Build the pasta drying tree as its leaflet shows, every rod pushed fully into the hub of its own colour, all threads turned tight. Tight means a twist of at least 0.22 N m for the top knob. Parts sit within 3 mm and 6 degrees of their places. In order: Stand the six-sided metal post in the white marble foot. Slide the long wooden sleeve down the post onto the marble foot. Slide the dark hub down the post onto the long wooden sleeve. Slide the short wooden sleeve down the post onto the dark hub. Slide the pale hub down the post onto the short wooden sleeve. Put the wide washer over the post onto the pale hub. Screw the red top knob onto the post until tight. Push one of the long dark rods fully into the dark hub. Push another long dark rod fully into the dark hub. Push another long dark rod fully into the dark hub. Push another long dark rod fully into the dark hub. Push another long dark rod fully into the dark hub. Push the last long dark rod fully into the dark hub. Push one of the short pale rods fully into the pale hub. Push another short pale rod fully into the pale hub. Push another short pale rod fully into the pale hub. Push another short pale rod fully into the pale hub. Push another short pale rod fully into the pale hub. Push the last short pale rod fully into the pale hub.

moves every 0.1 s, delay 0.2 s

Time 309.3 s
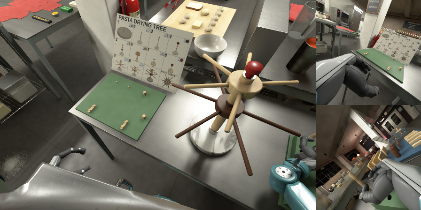C554 R645632309544501590590500456013t517527606i517567608m506543574e601599219 L432643292576550542549499413054t515488624i521419625m504419625e370562249

R503500507
R501500502
hold
hold
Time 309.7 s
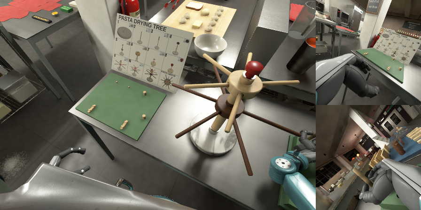C554 R647632314544501590590500456013t517527606i517567608m506543574e600599222 L432643292576550542549499413054t515488624i521419625m504419625e370562249

Rt500505500i500495500
hold
Ri500495500
Ri501495500
Rt500501500i501495500
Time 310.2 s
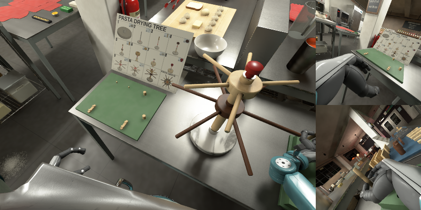C554 R647632314544501590590500456006t518531606i518563608m506543574e600599222 L432643292576550542549499413054t515488624i521419625m504419625e370562249

Rt500501500i501495500
Rt500503500i500495500
Rt500503500i500495500
Rt500500499i500499499
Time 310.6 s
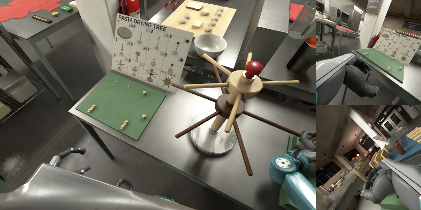C554 R647632314544501590590500456002t517533607i519557608m506543574e600599222 L432643292576550542549499413054t515488624i521419625m504419625e370562249

Rt501503498i501496497m500500498
Rt501506496i501494495m500500497
Rt501507496i501493496m500500497
R500494500t501508497i502493497m500500497
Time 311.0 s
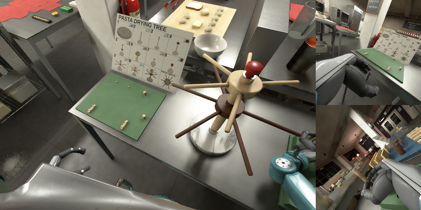C554 R647632314544501590590500456001t518534606i519556607m506543572e600599222 L432643292576550542549499413054t515488624i521419625m504419625e370562249

R500484501i501493497m500500497
R500476500m500500497
R499472500500499499500m500500497
R496474499501496496500
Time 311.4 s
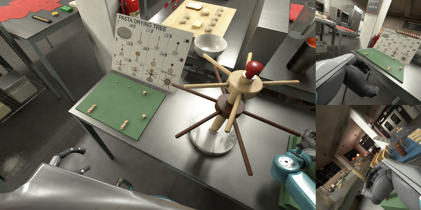C554 R647626314544501590590500456000t518535606i519556608m506544568e602598219 L432643292576550542549499413054t515488624i521419625m504419625e370562249

R492480498502491491500m500500497
R489483498503488487500e512489490
R487485498503487486500e512488492
R488485498504487486500m500501498e511489492
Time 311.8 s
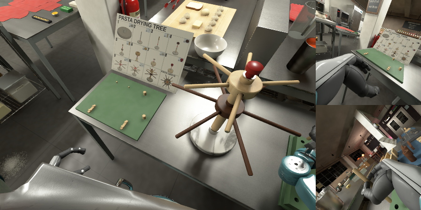C554 R644617314534494594593490466000t518535606i519556608m506544565e607594214 L432643292576550542549499413054t515488624i521419625m504419625e370562248

R488485498504486486500
R488485497504486486500
R489486497504487486500
R490486497504487486500
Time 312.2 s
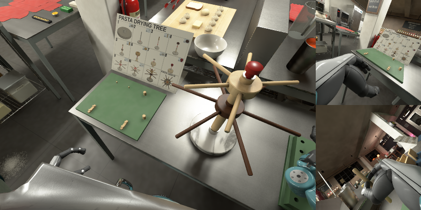C554 R638610313512484598595472484000t518535606i519556608m506545563e611590211 L432643292576550542549499413054t515488624i521419625m504419625e370562248

R490486497504487486500
R490487497504486486500
R490487497504486486500
R490487497504486486500
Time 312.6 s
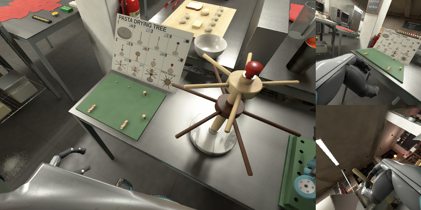C554 R632604311489478597588453500000t518535606i519556608m506545563e615586211 L432643292576550542549499413054t515488624i521419625m504419625e370562248

R490487496504487487500
R490488496504487487500
R491488496504486487500
R491488497504486487500
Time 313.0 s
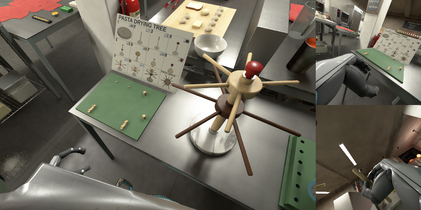C554 R627598310466478591576436513000t518535606i519556608m506545563e619582212 L432643292576550542549499413054t515488624i521419625m504419625e370562248

R491488497504486486500
R491489496503486487500
R491490496503486487500
R491490496504486487500
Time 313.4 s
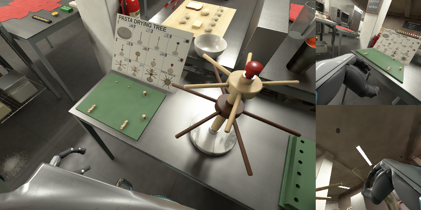C554 R622593308443482580558422523000t518535606i519556608m506545563e621578215 L432643292576550542549499413054t515488624i521419625m504419625e370562248

R491489497504486487500
R490490496504486487500
R490490496503486487500
R490491496503486487500t500506497i502492495
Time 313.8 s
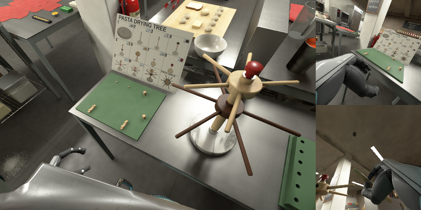C554 R617589305425491566536411528000t518535606i519556608m506545563e623575219 L432643292576550542549499413054t515488624i521419625m504419625e370562248

R491491496504486487500
R491491496503486487500
R490491496503486487500
R490492496503487487500
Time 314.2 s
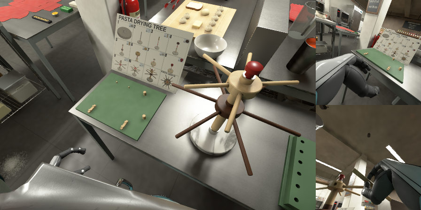C554 R612586303413504549511405529000t517535606i520556608m506545563e625572224 L432643292576550542549499413054t515488624i521419625m504419625e370562248

R489493497503487487500
R489493496503486486500
R489493496503486486500
R489493496503486487500
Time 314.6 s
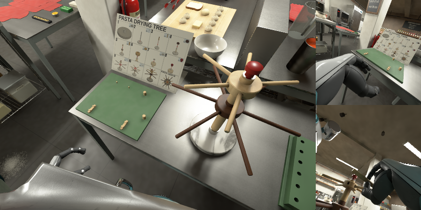C554 R607583301407521531487404524000t517535606i520556608m506545563e626568229 L432643292576550542549499413054t515488624i521419625m504419625e370562248

R488493496503486487500
R488494496503486487500
R488495495503486486500
R487496496503487486500
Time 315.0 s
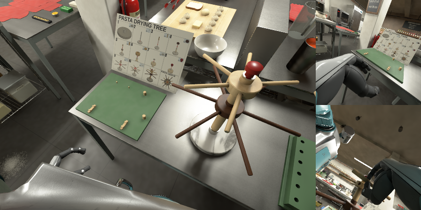C554 R602581298409538513464408514000t517535606i520556608m506545563e627563233 L432643292576550542549499413054t515488624i521419625m504419625e370562248

R487495496504487487500
R487496496504486487500
R486497496503486486500
R486497496503487486500
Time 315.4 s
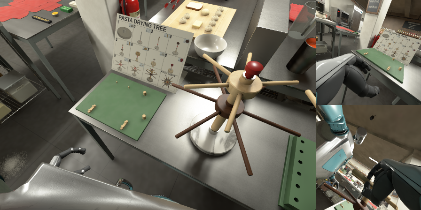C554 R597580296417556498444417500000t517535606i520556608m506545563e627559237 L432643292576550542549499413054t515488624i521419625m504419625e370562248

R486497495504487486500
R485498495504487486500
R484499496503487487500e500489508
R484500496503487487500
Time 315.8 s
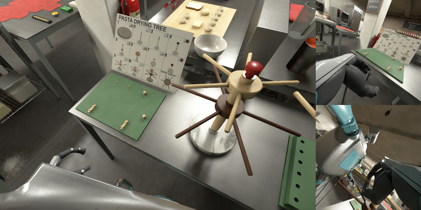C554 R591580293432572487429431483000t517535606i520556608m506545563e627555239 L432643292576550542549499413054t515488624i521419625m504419625e370562248

R484500496504487487500
R484500495505487486500
R483501495504487486500
R483501500503489489500
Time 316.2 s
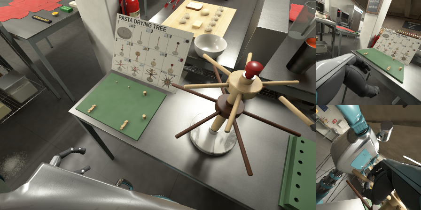C554 R585581291452585480422448465000t517535606i520556608m506545563e627552243 L432643292576550542549499413054t515488624i521419625m504419625e370562248

R484500508503492493500
R488500509502496496500
R494500505
hold
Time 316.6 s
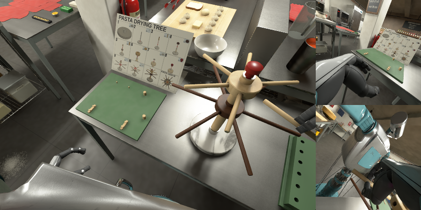C554 R579581293465591478421459454000t517535606i520556608m506545563e625550249 L432643292576550542549499413054t515488624i521419625m504419625e370562248

R500500500500500500500
hold
R499500501500501500500
R498500503500503500500
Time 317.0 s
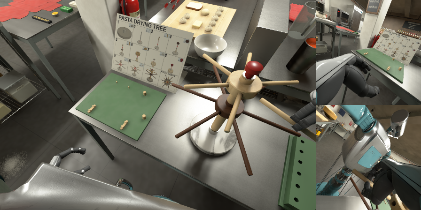C554 R579581293466592479421460453000t517535606i520556608m506545563e624550250 L432643292576550542549499413054t515488624i521419625m504419625e370562248

R497500504499504500500
R497500505499505500500t502506498
R495501507500504500500
R494500510
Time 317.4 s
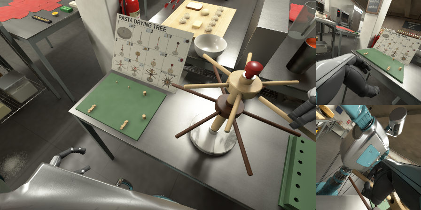C554 R577581295465591480419459458000t517535606i520556608m506545563e624551250 L432643292576550542549499413054t515488624i521419625m504419625e370562248

R492500512
R492500512
R492500512
R493499512
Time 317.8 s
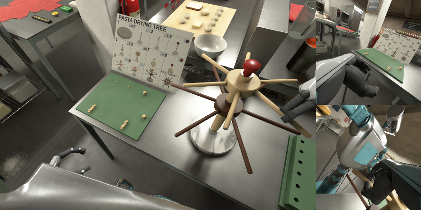C554 R575581299465591480418459459000t519535606i520555608m506545563e622551254 L432643292576550542549499413054t515488624i521419625m504419625e370562248

R494499510
hold
hold
hold
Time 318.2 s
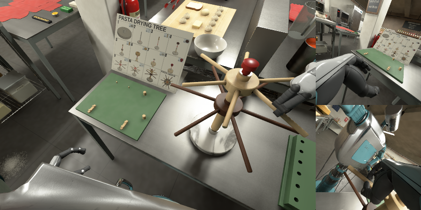C554 R572581302465591480418459459000t519535606i520555608m506545563e620551257 L432643292576550542549499413054t515488624i521419625m504419625e370562248

R504500495
R508500489
R509500486
R509500486
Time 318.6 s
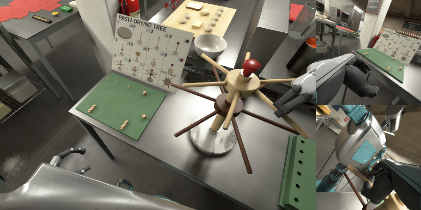C554 R574581300465591480418460459000t519535606i520555608m506545563e622551254 L432643292576550542549499413054t515488624i521419625m504419625e370562248

R505500491
hold
hold
hold
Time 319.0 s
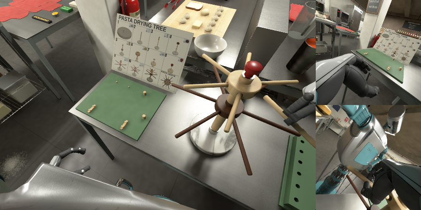C554 R576581296465591481418460459000t519535606i520555608m506545563e624551251 L432643292576550542549499413054t515488624i521419625m504419625e370562248

hold
hold
hold
R500500502499498499500
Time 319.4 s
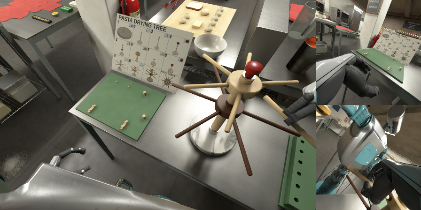C554 R576581296465591480418460459000t519535606i520555608m506545563e624551251 L432643292576550542549499413054t515488624i521419625m504419625e370562248

R499500503498496498500
R498500503497496498500
R498500504497496499500
R498499503498495499500
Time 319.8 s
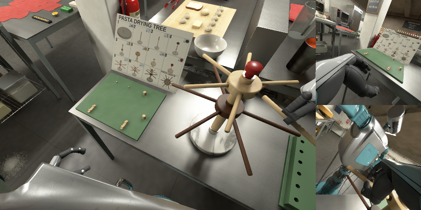C554 R576581297467592477419460457000t519535606i520555608m506545563e622551254 L432643292576550542549499413054t515488624i521419625m504419625e370562248

R497499504498495499500
R495500507499497499500
R493500511
R492500513500499499500
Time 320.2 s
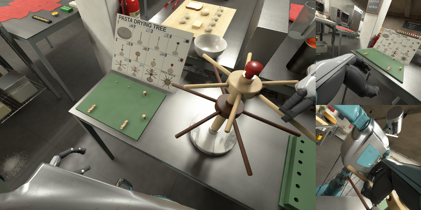C554 R575581299470591472421460453000t519535606i520555608m506545563e619551259 L432643292576550542549499413054t515488624i521419625m504419625e370562248

R492500513
R493500512500500500500
R494500510
R496500506
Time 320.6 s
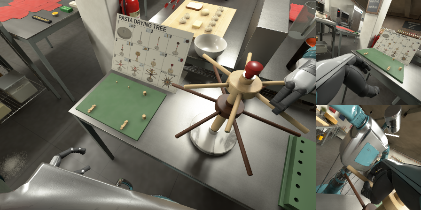C554 R571581305471591472421460453000t519535606i520555608m506545563e615550265 L432643292576550542549499413054t515488624i521419625m504419625e370562248

hold
hold
hold
Rt499503499i500496498
Rt500499500i500499500
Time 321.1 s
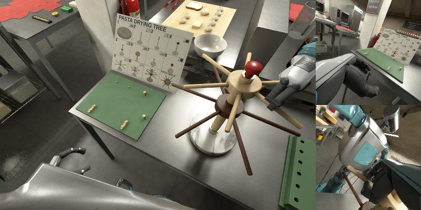C554 R570581306471591472421460453000t519535606i520555608m506545563e613550266 L432643292576550542549499413054t515488624i521419625m504419625e370562248

Ri500501500
Rt500499500i500502500
Rt500498500i500502499
Rt500497500i500503500
